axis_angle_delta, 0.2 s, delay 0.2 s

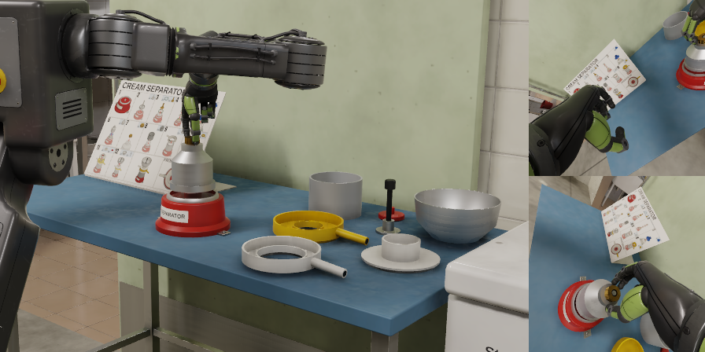R 449 -196 209, -1 -2 -100, 87 50 -2, 39, tips 15 20 124, 24 74 125, 6 73 125, -10 41 58, -22 41 53. L 493 142 315, -1 0 -100, -87 49 1, 25, tips 16 -19 106, 17 -74 107, 7 -43 74, -10 -40 66, -21 -40 59. Base. Camera -1216 -840 524, 94 27 -22, 28 -96 1

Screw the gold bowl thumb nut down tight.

right position: 0.3 0.1 0.1; rotation: 0.02 0.00 1.00 38.8; gripper: 4.0; thumb: 0.0 -0.1 0.0; index: 0.0 0.0 0.0; middle: 0.0 0.2 0.0; ring: 0.0 -0.1 0.6; little: 0.0 -0.1 0.4
left position: 0.1 0.1 -0.1; rotation: -0.58 0.82 -0.01 0.1; gripper: 2.5; index: 0.0 0.0 0.0; middle: 0.0 0.0 0.0; ring: 0.0 0.0 0.0; little: 0.0 0.0 0.0
base: 0.0 0.0 0.0
